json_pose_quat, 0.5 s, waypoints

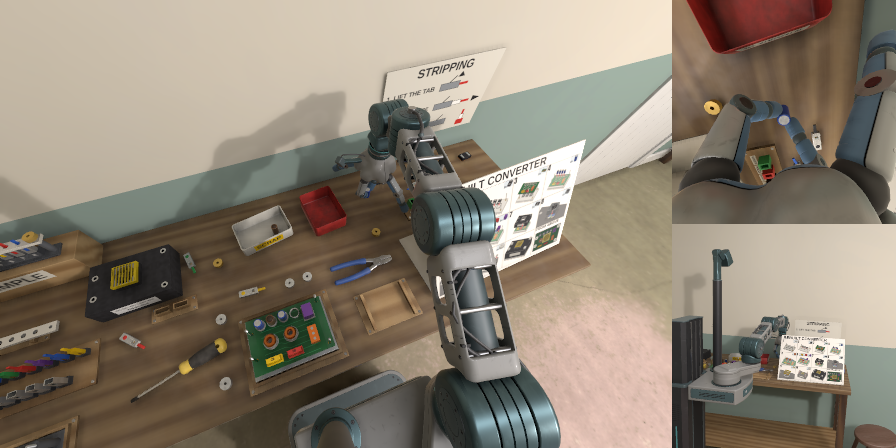R 231 679 65, -5 7 -100, 82 57 0, 12, tips 0 -17 157, 119 0 142, 0 15 156, -122 0 139. Base. Head 70 58. Camera -37 228 696, 18 50 -85, 94 -34 0
{"arm": {"position": [0.231, 0.679, 0.065], "rotation": [0.039, -0.466, -0.884, -0.020], "gripper": 0.012, "thumb": [0.000, -0.017, 0.157], "index": [0.119, 0.000, 0.142], "middle": [0.000, 0.015, 0.156], "ring": [-0.122, 0.000, 0.139]}, "base": [0.000, 0.000, 0.000], "head": [1.220, 1.012]}

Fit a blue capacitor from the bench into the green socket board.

{"arm": {"position": [0.199, 0.602, 0.132], "rotation": [0.038, -0.439, -0.898, -0.018], "gripper": 0.000, "thumb": [0.000, -0.007, 0.152], "middle": [0.000, -0.001, 0.148], "ring": [-0.123, 0.000, 0.139]}, "head": [1.219, 1.012]}
